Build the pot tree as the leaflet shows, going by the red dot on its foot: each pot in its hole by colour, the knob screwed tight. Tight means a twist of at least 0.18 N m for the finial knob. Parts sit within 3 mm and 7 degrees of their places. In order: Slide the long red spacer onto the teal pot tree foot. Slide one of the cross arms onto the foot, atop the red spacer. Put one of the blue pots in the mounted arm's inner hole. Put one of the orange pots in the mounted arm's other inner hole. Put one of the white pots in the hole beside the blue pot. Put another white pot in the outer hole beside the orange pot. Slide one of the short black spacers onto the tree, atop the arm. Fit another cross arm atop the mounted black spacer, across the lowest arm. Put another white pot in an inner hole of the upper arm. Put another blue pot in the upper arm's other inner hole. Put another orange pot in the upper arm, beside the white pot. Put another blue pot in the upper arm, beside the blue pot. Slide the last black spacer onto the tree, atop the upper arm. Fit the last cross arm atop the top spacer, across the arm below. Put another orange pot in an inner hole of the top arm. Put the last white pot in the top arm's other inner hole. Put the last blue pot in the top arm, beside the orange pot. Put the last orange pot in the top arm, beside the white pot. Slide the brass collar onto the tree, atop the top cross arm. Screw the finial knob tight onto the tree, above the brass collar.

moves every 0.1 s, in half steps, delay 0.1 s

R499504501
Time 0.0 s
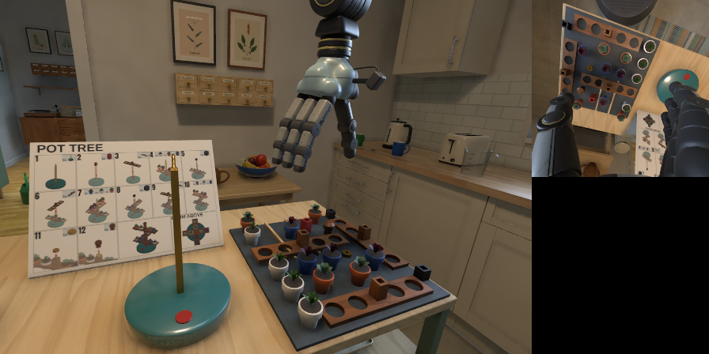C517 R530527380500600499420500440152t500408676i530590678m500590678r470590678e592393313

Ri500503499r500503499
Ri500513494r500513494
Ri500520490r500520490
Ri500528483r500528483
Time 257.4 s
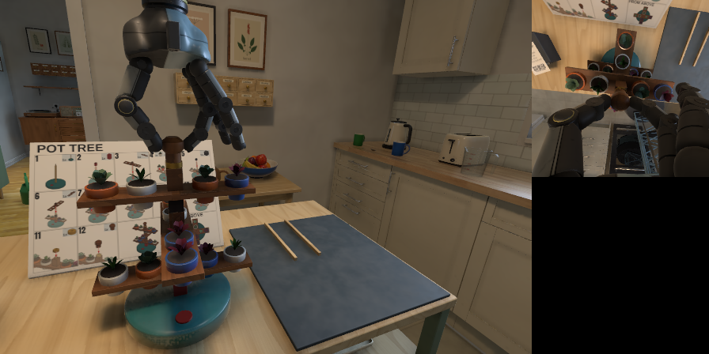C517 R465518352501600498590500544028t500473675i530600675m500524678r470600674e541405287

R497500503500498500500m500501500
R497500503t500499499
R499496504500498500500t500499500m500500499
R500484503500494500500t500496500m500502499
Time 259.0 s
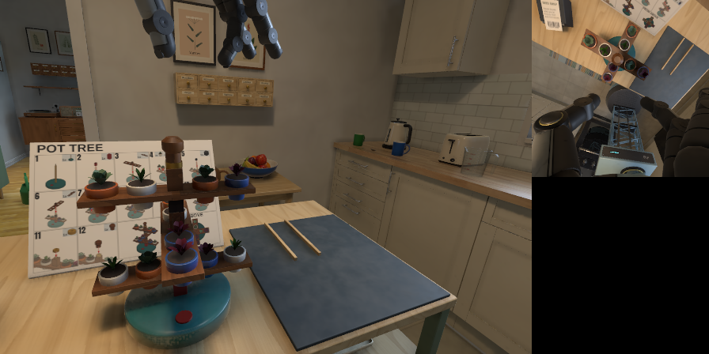C517 R477485345501600499568500574069t500453676i530625657m500545678r470621660e563391280

hold
Rr500503497
hold
hold
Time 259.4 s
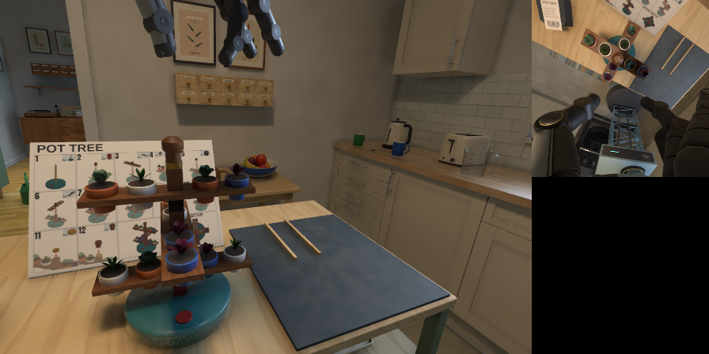C517 R477485345501600499568500574069t500453676i530625657m500545678r470625657e563391280

hold
hold
R497504503
hold
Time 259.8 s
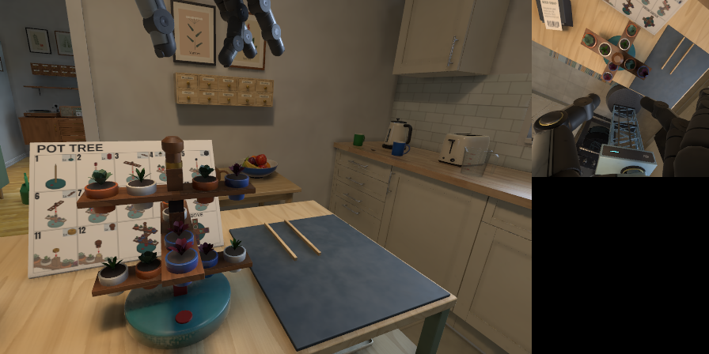C517 R477486345501600499568500574069t500453676i530625657m500545678r470625657e563391280

hold
hold
hold
hold
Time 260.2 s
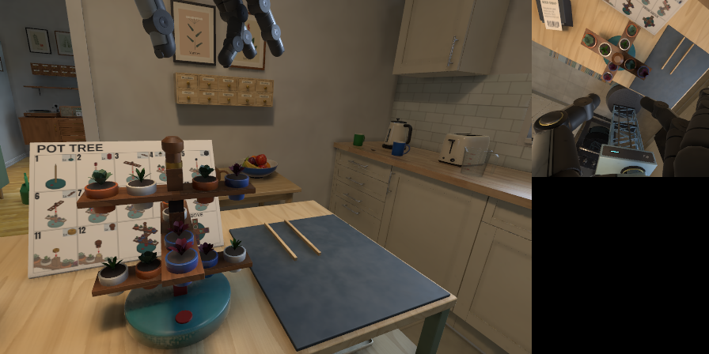C517 R477486345501600498568500574069t500453676i530625657m500545678r470625657e563392280

done
